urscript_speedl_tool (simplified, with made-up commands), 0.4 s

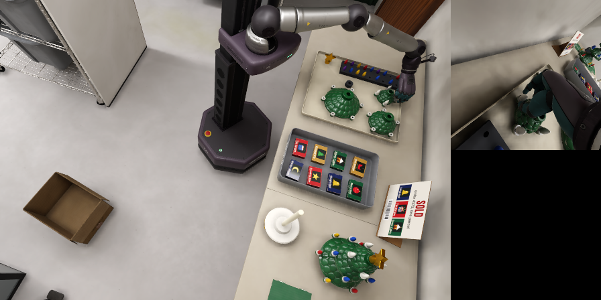R 898 1069 781, 0 100 0, 11 0 -99, 10, tips 15 29 124, 16 64 125, 7 44 65, -10 41 58, -22 41 52. Base. Camera 1953, 4 91 41, 100 -5 0

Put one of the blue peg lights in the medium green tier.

speedl(in_tool([-0.002, -0.106, -0.108, 0.00, 0.00, 0.00]), a=5)
rq_move(224)
set_thumb([0.000, 0.000, 0.000])
set_index([0.000, 0.000, 0.000])
set_middle([-0.002, 0.004, 0.010])
set_ring([-0.001, 0.005, 0.012])
set_little([0.001, -0.001, 0.012])
set_base([0.000, 0.000, 0.000])
